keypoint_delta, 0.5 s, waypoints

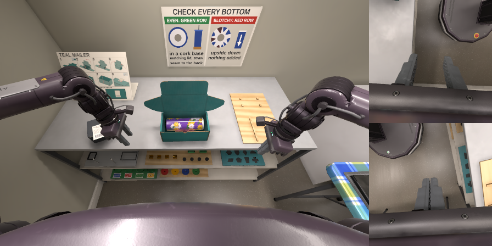R 301 510 228, -15 99 -6, 18 9 98, 1. L -242 522 291, 21 97 -9, 2 -10 -99, 41. Base. Head 0 54. Camera 705, 0 82 58, 100 0 0

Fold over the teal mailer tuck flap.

R350440608482498504478496514 L493476593564480511565475511 B500500500
